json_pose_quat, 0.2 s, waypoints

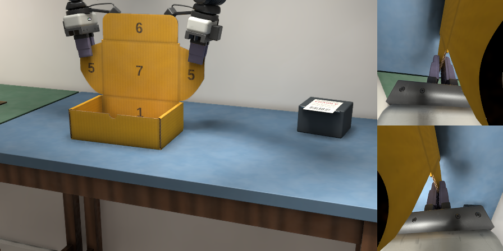R 482 -138 199, -4 17 -98, 100 0 -4, 3. L 474 179 198, -3 -18 -98, -100 -3 4, 8. Base. Camera -712 -551 413, 90 33 -30, 34 -94 0
{"right": {"position": [0.482, -0.138, 0.199], "rotation": [0.075, -0.706, -0.703, -0.049], "gripper": 0.003}, "left": {"position": [0.474, 0.179, 0.198], "rotation": [0.074, 0.718, -0.691, 0.051], "gripper": 0.008}, "base": [0.000, 0.000, 0.000]}

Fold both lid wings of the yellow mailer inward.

{"right": {"position": [0.476, -0.138, 0.200], "rotation": [0.068, -0.744, -0.663, -0.052], "gripper": 0.000}, "left": {"position": [0.468, 0.178, 0.199], "rotation": [0.068, 0.757, -0.647, 0.054], "gripper": 0.000}}
